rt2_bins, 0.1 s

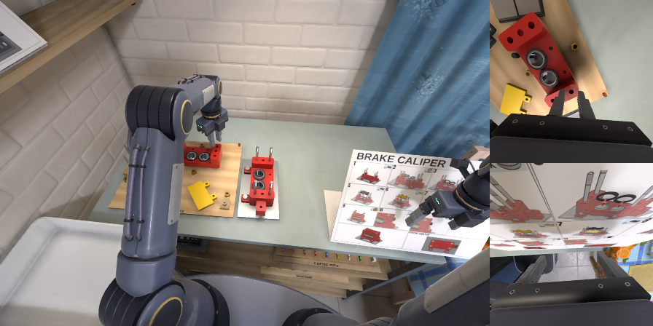R 383 -419 962, 0 0 -100, 12 -99 0, 100. L 603 244 922, -1 0 -100, 89 -45 -1, 24. Base. Head 12 50. Camera 49 15 1501, 62 13 -77, 20 -98 0

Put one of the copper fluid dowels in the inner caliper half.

0 128 128 128 128 128 128 23 138 119 128 128 128 101 199 128 128 128 128 128
